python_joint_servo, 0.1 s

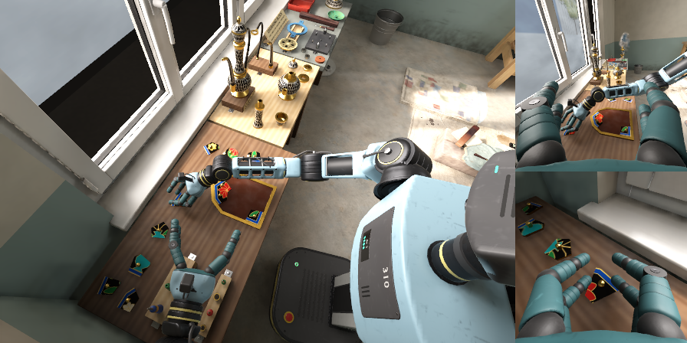R joints 32 18 -26 69 46 -39 68, 686 -144 50, 71 41 -57, 50 -87 0, 29, tips 19 -23 131, 19 22 131, -19 22 131, -19 -22 131. L joints 26 12 -7 109 -88 78 -140, 475 21 339, 10 -99 -7, -99 -9 -8, 112, tips 19 66 131, 19 -66 131, -19 -66 131, -19 66 131. Torso joints 613. Base. Camera 362 142 869, 7 -49 -87, -97 -23 6
right.servo_j([0.555, 0.311, -0.459, 1.199, 0.798, -0.679, 1.185])
right.gripper.move(0.029)
right.move_thumb(0.019, -0.023, 0.131)
right.move_index(0.019, 0.022, 0.131)
right.move_middle(-0.019, 0.022, 0.131)
right.move_ring(-0.019, -0.022, 0.131)
left.servo_j([0.449, 0.210, -0.121, 1.901, -1.531, 1.367, -2.445])
left.gripper.move(0.112)
left.move_thumb(0.019, 0.066, 0.131)
left.move_index(0.019, -0.066, 0.131)
left.move_middle(-0.019, -0.066, 0.131)
left.move_ring(-0.019, 0.066, 0.131)
torso.move(0.613)
base.move(0.000, 0.000, 0.000)

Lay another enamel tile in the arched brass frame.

right.servo_j([0.553, 0.302, -0.462, 1.160, 0.819, -0.649, 1.151])
right.gripper.move(0.019)
right.move_thumb(0.019, -0.018, 0.131)
right.move_index(0.019, 0.017, 0.131)
right.move_middle(-0.019, 0.019, 0.131)
right.move_ring(-0.019, -0.017, 0.131)
